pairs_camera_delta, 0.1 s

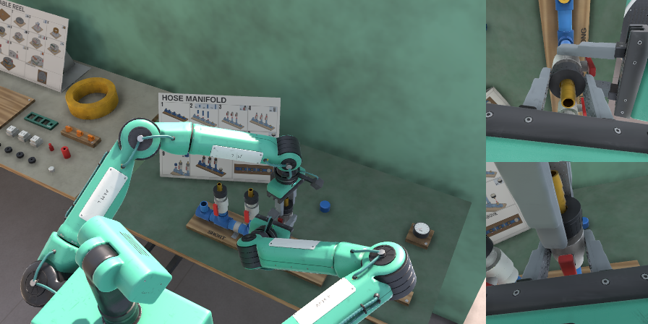R 121 155 1594, 47 -36 81, 88 32 -36, 41. L 120 123 1564, 3 70 71, -66 55 -51, 41. Base. Camera 1443, -5 -70 -71

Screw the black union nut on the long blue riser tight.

R: position x=+0 y=+0 z=+1 rotation rx=-0.1 ry=+0.0 rz=-0.2 grip=-10 | L: position x=+0 y=+0 z=+1 rotation rx=+0.5 ry=+18.5 rz=+19.0 grip=-6 | base forward=+0 left=+0 turn_left=+0.0
